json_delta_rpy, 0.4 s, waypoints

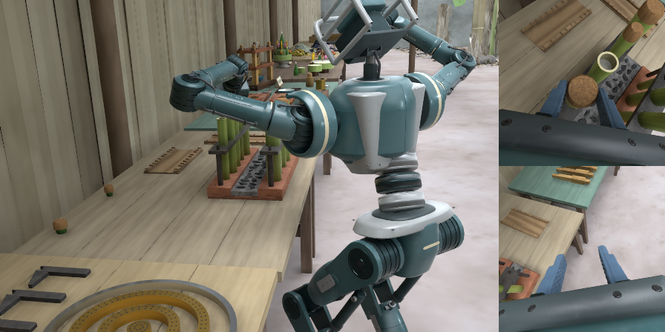R 482 -427 1139, 70 -20 -68, -21 -98 6, 50. L 518 185 1008, 63 -15 -76, -24 -97 0, 46. Base. Camera -1023 1050 1350, 81 -50 -30, -53 -84 -5

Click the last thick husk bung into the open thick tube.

{"right": {"position": {"x": 1.5, "y": 0.3, "z": -0.5}, "rotation": {"roll": 0.0, "pitch": 0.1, "yaw": 0.0}}, "left": {"position": {"x": 0.9, "y": -0.2, "z": -24.8}, "rotation": {"roll": 0.3, "pitch": 1.9, "yaw": 0.0}, "grip": 0.33}, "base": {"forward": 0.1, "left": 0.0, "turn_left": 0.0}}
